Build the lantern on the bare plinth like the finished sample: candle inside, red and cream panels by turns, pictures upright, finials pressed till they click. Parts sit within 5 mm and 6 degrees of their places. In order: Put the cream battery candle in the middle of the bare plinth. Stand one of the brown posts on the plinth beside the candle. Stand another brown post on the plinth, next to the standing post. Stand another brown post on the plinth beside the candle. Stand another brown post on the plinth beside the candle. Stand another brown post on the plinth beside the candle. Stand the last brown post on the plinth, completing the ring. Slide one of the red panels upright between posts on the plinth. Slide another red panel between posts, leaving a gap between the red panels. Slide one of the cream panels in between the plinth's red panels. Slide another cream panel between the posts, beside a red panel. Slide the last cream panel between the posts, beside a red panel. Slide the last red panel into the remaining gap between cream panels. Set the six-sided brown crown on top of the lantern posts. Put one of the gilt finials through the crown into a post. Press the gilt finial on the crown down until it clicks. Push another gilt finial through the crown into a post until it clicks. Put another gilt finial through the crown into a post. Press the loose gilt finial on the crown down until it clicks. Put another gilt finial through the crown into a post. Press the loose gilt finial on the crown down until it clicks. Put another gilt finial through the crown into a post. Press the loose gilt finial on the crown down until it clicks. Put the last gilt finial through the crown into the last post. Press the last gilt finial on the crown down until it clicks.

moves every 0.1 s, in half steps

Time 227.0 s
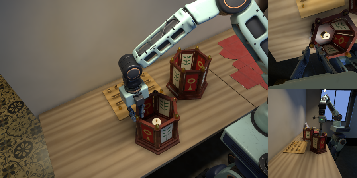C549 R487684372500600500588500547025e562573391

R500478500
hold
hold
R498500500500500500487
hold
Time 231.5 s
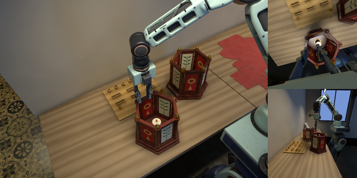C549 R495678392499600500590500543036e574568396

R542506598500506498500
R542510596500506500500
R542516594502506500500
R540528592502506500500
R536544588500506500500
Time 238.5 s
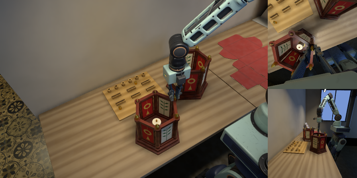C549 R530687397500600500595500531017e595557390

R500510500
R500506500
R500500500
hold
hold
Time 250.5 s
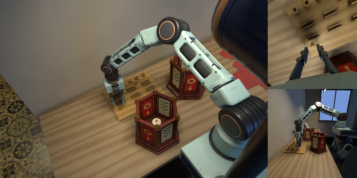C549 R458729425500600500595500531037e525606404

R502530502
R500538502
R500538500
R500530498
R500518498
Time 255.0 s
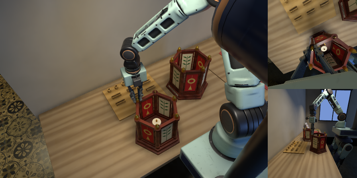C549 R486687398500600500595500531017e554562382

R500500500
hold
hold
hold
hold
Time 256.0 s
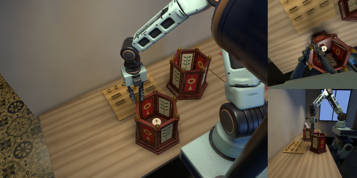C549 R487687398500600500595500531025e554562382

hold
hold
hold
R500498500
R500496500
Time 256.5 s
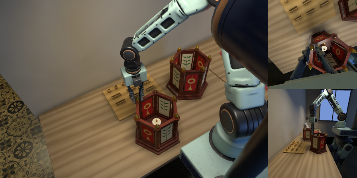C549 R487687398500600500595500531025e554562382

R500492500
R500490500
R500488500
R500486500
R500486500
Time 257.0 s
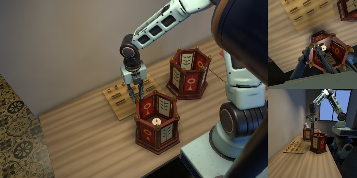C549 R487684398500600500595500531025e555561380

R500490500
R500494500
hold
hold
R500500500500500500488
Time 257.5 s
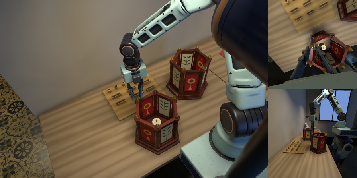C549 R487682398500600500595500531025e556561380

hold
hold
hold
hold
hold
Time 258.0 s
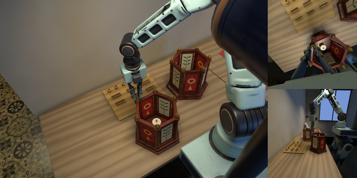C549 R487682398500600500595500531013e556561380

R500502500
R500506500
R500510500
R500510500
R500510500
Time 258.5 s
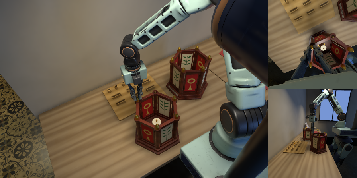C549 R487684398500600500595500531013e555561380

R500512500
R500514500
R500518500500500500497
R500520500500500498508
R500500500500500500500
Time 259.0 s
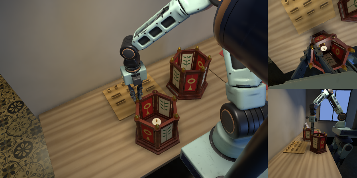C549 R486685398500600500595500531014e554561381

R500500500498500500500
hold
hold
hold
hold
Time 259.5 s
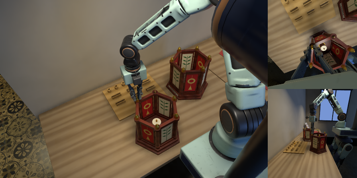C549 R486684398500600500595500531013e555561381

R502502500500500500514
hold
hold
R500500500
hold
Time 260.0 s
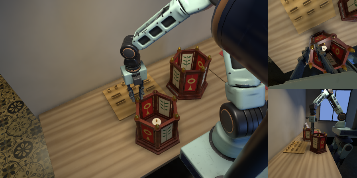C549 R487685398500600500595500531027e555561381

hold
R500498500
hold
R500496500
R500492500
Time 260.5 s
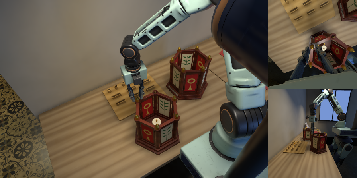C549 R487684398500600500595500531027e555561380

R500484500500500498509
R500474500
R498470504500500500500
R500482520
R498504538500498500500
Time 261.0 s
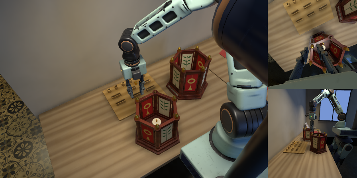C549 R487678400500600500595500531036e557560379

R496528562
R494544580500498500500
R494554590500496500500
R494558594
R494558594502498502500
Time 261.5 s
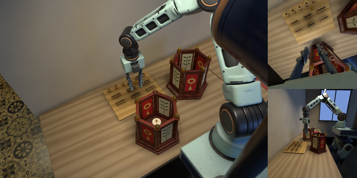C549 R485692424501600499594499534036e553572394

R494560594502496502500
R494560594
R492560594502498502500
R494560596502496502500
R494558594
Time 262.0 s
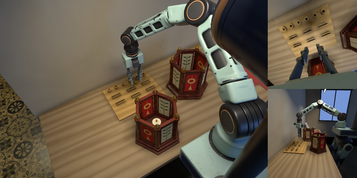C549 R484708449501600498593500537036e549593408

R492558594504496502500
R492560596
R494556588
R494550576502498502500
R494542548
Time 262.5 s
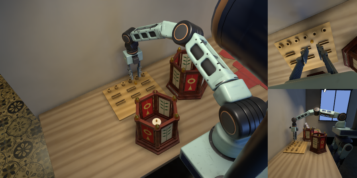C549 R483723471500600499592500539036e541618415

R496530524504498500500
R498514510
hold
R500500500
hold
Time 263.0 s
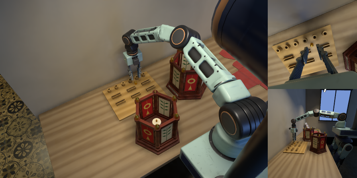C549 R482727474500600500592500539036e539623415

R498502500
R498510500
R498520498
R498524498
R498524500
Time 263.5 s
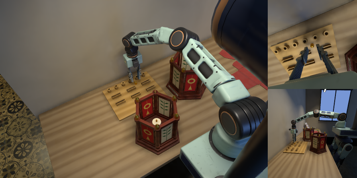C549 R482731473500600500592500539036e538625415

R500522500
R500524500
R500524500
R498522500
R498520500
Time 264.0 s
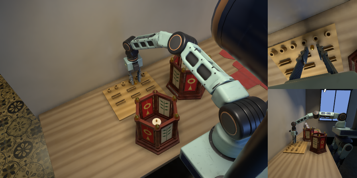C549 R482737473500600500592500539036e537630415

R500518500
R500510500
hold
R500500500
R500500500500500500464
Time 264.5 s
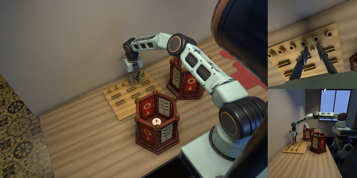C549 R482739473500600500592500539036e536631415

hold
R500500500
hold
hold
hold
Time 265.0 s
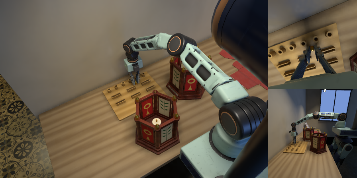C549 R482739473500600500592500539017e536632415

hold
hold
R500482500
R502462496500502500500
R510448478500506500500
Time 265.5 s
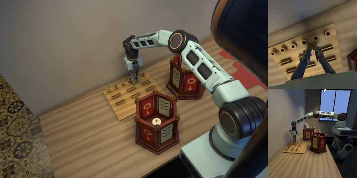C549 R482735473500600501592499539017e537628415

R520446456498510500500
R528438438498514500500e552404496
R532432426498516500500
R534428422498518500500
R534428422496518498500
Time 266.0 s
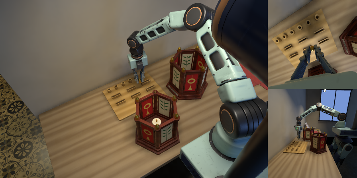C549 R490716455499600501597500525017e550601412

R534430422496518498500
R534430422496518498500
R532430422498520500500
R532430422498520500500
R532430422496518498500
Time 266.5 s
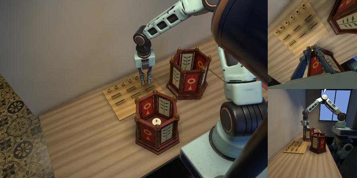C549 R499696434499600501600500507017e559575398

R532432422496518498500
R532436420498518500500
R532440420498518500500
R530454430496516498500
R522472444496514498500
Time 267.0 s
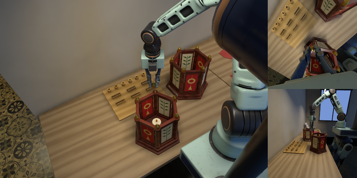C549 R508681413500600501600500491017e566557376

R512498468
R504514486498504500500
R500514496
hold
hold
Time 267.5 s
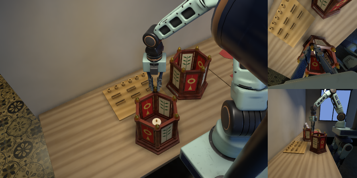C549 R509683410500600500599500488017e566556374

hold
hold
hold
R500502500
R498506502
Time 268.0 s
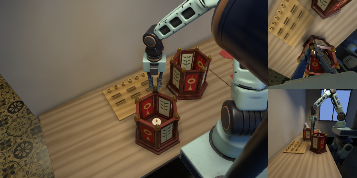C549 R509683410500600500599500488017e566556374

R498510504
R500510504
R500510502
R500510500
R500510500
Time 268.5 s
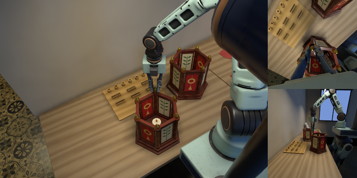C549 R509686411500600500599500488017e565557376

R500510500
R500510500
R500510500
R500500500
hold
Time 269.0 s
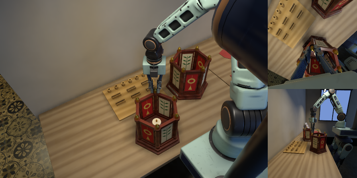C549 R508687411500600500599500488017e565558377

hold
hold
hold
hold
R500500500500500500510
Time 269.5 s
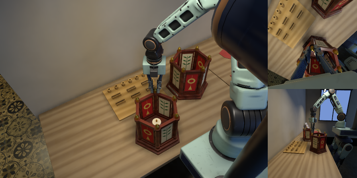C549 R508687411500600500599500488017e565558377

R500500500500500500508
hold
hold
hold
hold
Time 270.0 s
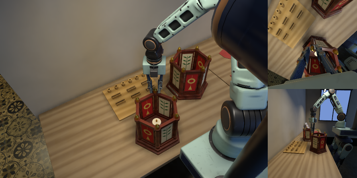C549 R508687411500600500599500488025e565558377

hold
hold
R500498500
R500494500
R500490500
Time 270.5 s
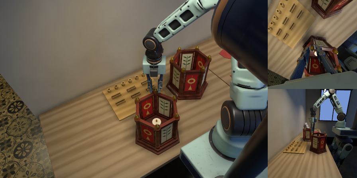C549 R509687411500600500599500488025e565558377

R500486500
R500484500
R500484500
R500484500
R500490500
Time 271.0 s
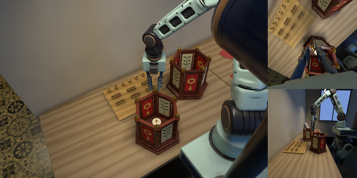C549 R509682411500600500599500488025e566556374

R500496500
R500500500500500500487
hold
hold
hold
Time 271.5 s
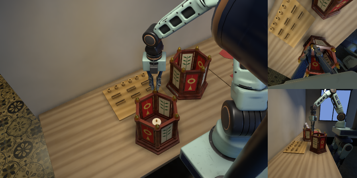C549 R509682411500600500599500488012e566556374

hold
hold
hold
R500504500
R500510500
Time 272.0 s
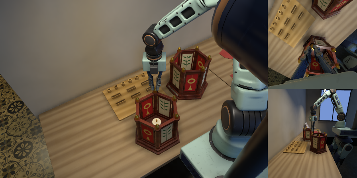C549 R509682411500600500599500488012e566556374

R500512500
R500510500
R500510498
R500514498
R502518500
